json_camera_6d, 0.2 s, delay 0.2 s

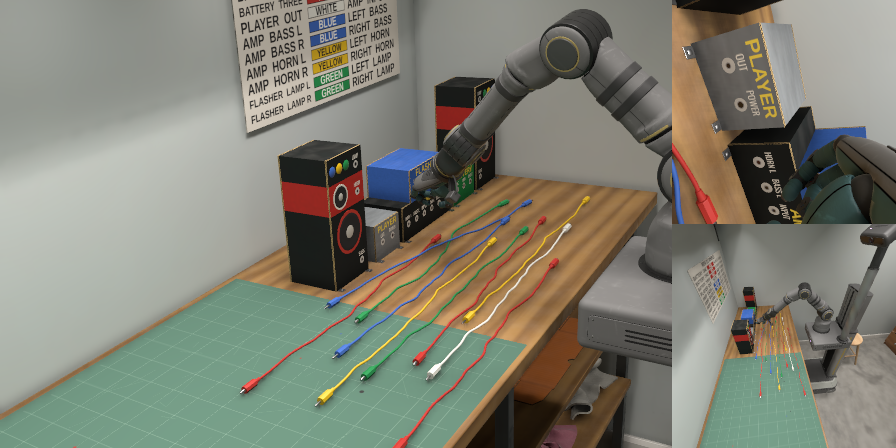R 207 -37 1678, 34 61 71, -84 -15 53, 10, tips 14 23 90, 14 55 91, 5 37 62. Base. Camera 664, -7 -93 -35
{"arm": {"position": [0.207, -0.037, 1.678], "rotation": [-0.431, 0.776, -0.461, -0.836, -0.151, 0.527], "gripper": 0.010, "thumb": [0.014, 0.023, 0.090], "index": [0.014, 0.055, 0.091], "middle": [0.005, 0.037, 0.062]}, "base": [0.000, 0.000, 0.000]}

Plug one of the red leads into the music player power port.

{"arm": {"position": [0.213, -0.012, 1.718], "rotation": [-0.435, 0.767, -0.472, -0.842, -0.162, 0.514], "gripper": 0.011, "thumb": [0.014, 0.023, 0.090], "index": [0.014, 0.055, 0.091], "middle": [0.005, 0.037, 0.063]}, "base": [0.000, 0.000, 0.000]}
